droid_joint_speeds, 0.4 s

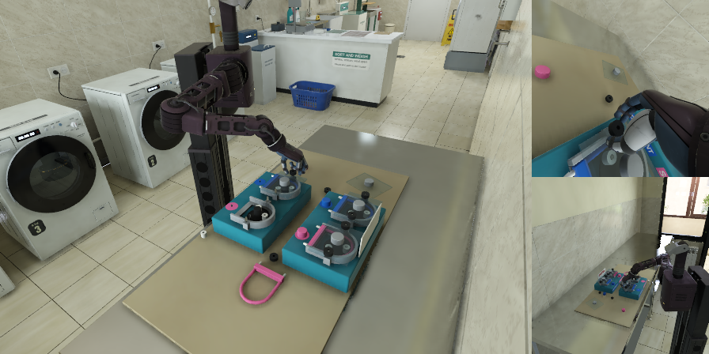R joints 98 112 -113 128 67 -44 18, 328 -387 115, 0 0 -100, 100 10 0, 31, tips 12 18 104, 20 61 105, 5 61 105, -8 33 54, -18 32 50. Torso joints 740. Base. Camera 399 -1299 691, -15 82 -55, 99 15 -5

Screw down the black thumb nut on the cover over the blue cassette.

[-0.01, 0.04, -0.01, 0.16, -0.14, -0.05, 0.17, 0.62, 0.000, 0.000, 0.000, 0.000, 0.000, 0.000, 0.000, 0.000, 0.000, 0.000, 0.000, 0.003, 0.000, 0.000, 0.000, 0.000, 0.000, 0.000, 0.000]
